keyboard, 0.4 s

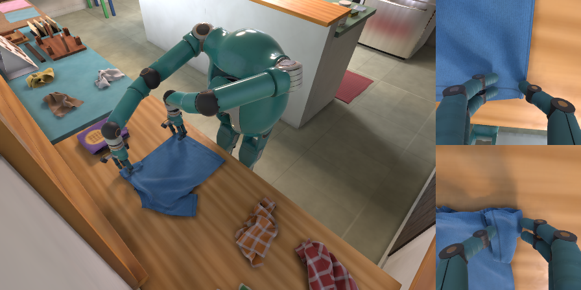R -424 949 711, -2 100 -3, -76 1 65, 36, tips 0 -27 146, 12 26 146, -12 26 147. L -211 954 929, -1 100 0, -75 0 66, 30, tips 0 24 146, 12 -23 147, -12 -23 147. Base. Camera 1761, 0 74 67, 100 0 0

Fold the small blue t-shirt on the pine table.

R> d1 f10 w1 i1 l1 L> d2 f5 w2
